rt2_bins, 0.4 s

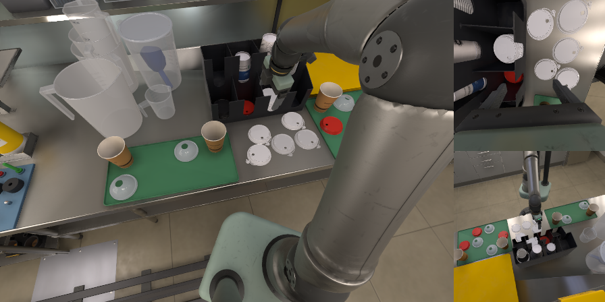R 516 210 194, 14 11 -98, -76 -63 -18, 98. Base. Head 20 60. Camera -6 173 672, 47 17 -87, 35 -94 0

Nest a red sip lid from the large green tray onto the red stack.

0 153 59 106 124 131 151 28 128 128 128 128 128
